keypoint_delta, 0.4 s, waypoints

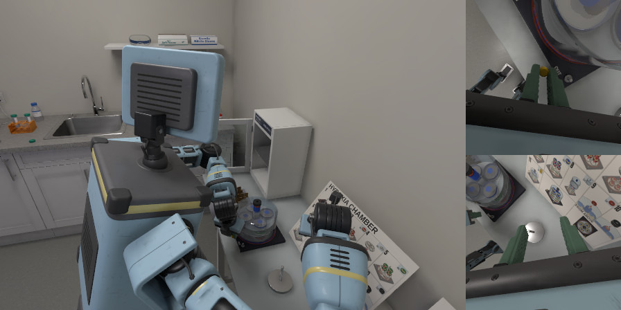R 257 558 532, 16 81 56, 96 1 -29, 50. L 16 792 750, 15 94 30, 89 0 -45, 13. Base. Camera 850, 1 49 87, 100 -2 0

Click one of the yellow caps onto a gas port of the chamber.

R500501499495499502504500500 L530496462497501498508501494 B500499500
